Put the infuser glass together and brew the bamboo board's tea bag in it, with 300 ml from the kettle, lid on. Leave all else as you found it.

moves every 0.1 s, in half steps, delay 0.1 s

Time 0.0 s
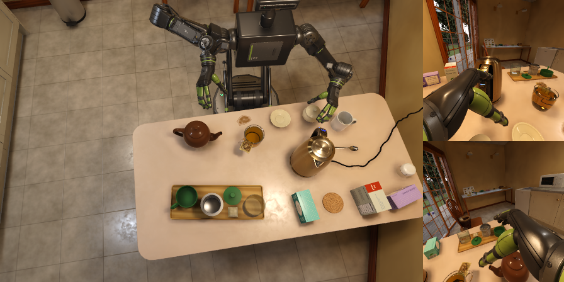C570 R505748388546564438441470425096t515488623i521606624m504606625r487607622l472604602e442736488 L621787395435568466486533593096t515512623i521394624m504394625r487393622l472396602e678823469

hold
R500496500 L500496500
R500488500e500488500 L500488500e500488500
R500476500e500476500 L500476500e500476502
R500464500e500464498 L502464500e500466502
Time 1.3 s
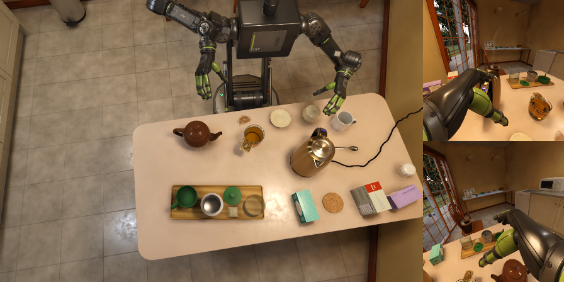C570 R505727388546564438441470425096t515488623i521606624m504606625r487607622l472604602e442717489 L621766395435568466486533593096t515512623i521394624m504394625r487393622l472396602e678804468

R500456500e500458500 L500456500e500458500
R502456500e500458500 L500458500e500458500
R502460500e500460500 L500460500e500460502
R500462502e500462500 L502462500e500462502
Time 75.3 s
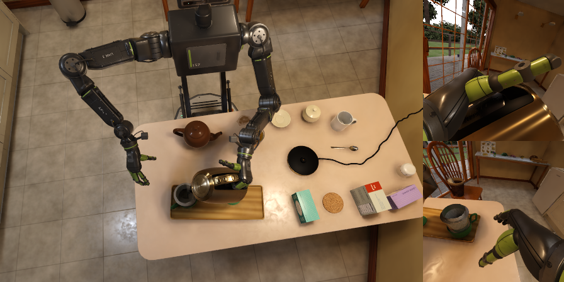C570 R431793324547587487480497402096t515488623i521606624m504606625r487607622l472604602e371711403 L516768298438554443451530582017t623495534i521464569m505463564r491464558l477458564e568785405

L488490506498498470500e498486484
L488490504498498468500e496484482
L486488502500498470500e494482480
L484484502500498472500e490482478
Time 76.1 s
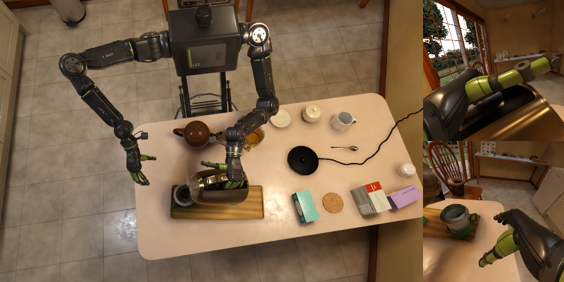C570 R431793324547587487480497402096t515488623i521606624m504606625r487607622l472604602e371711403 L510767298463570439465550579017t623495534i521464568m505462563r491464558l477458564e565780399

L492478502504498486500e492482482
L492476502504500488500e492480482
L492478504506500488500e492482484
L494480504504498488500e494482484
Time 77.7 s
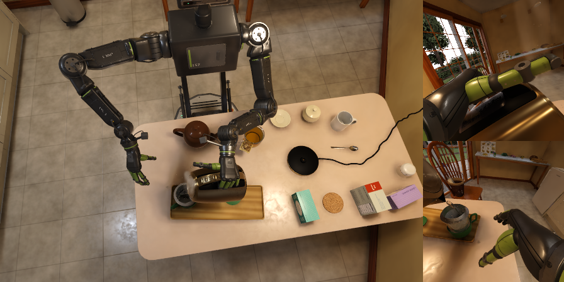C570 R431793324547587487480497402096t515488623i521606624m504606625r487607622l472604602e371711403 L507764297474575439472554579017t623495534i521464566m505463563r491464559l477459564e561776394

Lm501495499r499496497
hold
hold
hold
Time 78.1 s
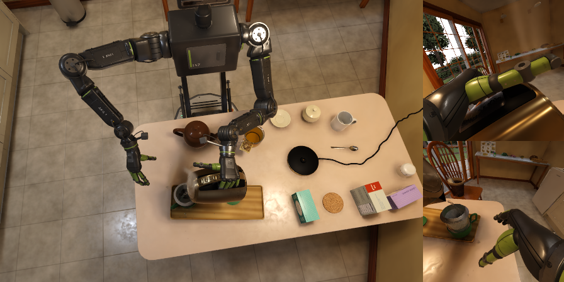C570 R431794324547587487480497402096t515488623i521606624m504606625r487607622l472604602e371711403 L507764297473575439472554579017t623495534i521464566m506463563r491463558l477458564e561776394

hold
hold
hold
Lm499497501r499499500
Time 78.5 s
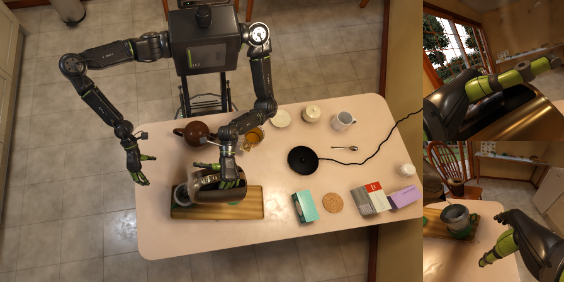C570 R431793324547587487479497402096t515488623i521606624m504606625r487607622l472604602e371711403 L507765297474575439472554579018t623495534i521463566m506462563r491463559l477458564e561776394

Lm499495501r498498500
Lm499493502r497498500
Lr498497498
Lm500496498r499497497
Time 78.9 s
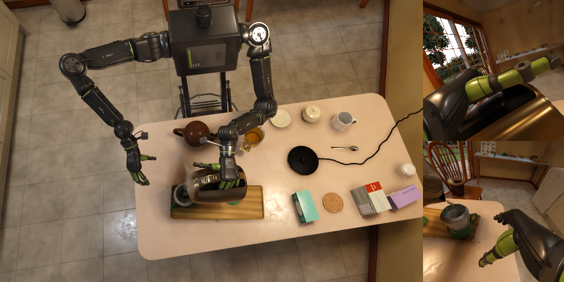C570 R431793324547587487480497402096t515488623i521606624m504606625r487607622l472604602e371711403 L507764297473575439472554579019t623495534i521464566m505458566r489463560l477458564e561776394

Lm500500495r500497496
L500486504504500494500
L496482504504500488500
L492478504504498486500m501504497r502500499
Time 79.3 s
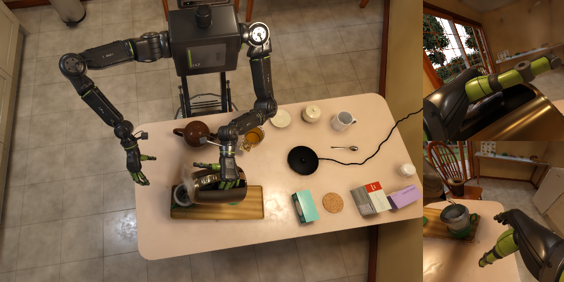C570 R431794324547587487479497402096t515488623i521606624m504606625r487607622l472604602e371711403 L507764297474575439472554579020t623495534i521464566m505457566r489462559l477458564e561776394

L492476504504498488500m502506496r503500498
L494480504504500490500m502506495
Lm502503494r502498497
Lm500499496r500497496
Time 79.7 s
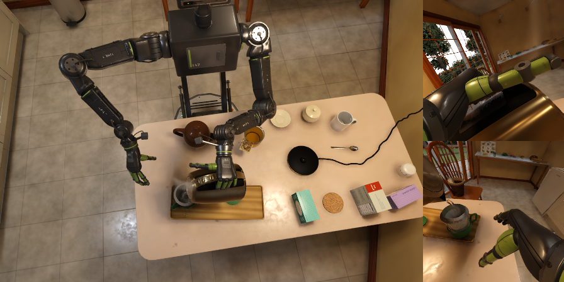C570 R431794324547587487480497402096t515488623i521606624m504606625r487607622l472604602e371711403 L505762296481577439476556579017t623495534i521464566m506463563r491463559l477459564e559773392

Lm499495499r498497496
hold
hold
Lm499494502r499499500
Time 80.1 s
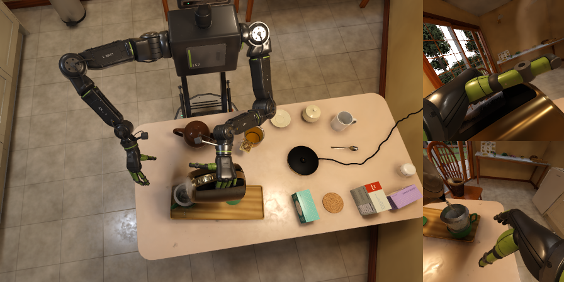C570 R431793324547587487479497402096t515488623i521606624m504606625r487607622l472604602e371711403 L505762296481577439476556579017t623495534i521464565m506463563r490463559l477459564e559773392

L502490504m499493503r499498500
Lm499492503
L502490506m499495500r499497498
Lm500499497r500496496
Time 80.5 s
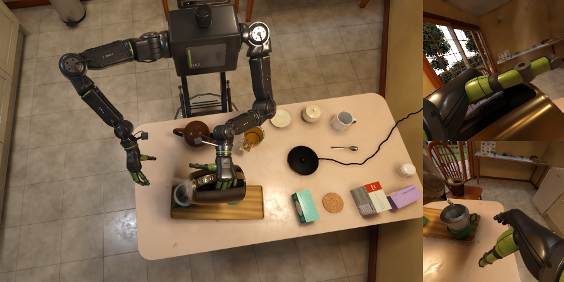C570 R431794324547587487480497402096t515488623i521606624m504606625r487607622l472604602e371711403 L505762296481577440476556579020t623495534i521463566m505457567r490463560l477459565e559773392

Lm501503494
hold
Lm501505497r500500498
Lm501505496
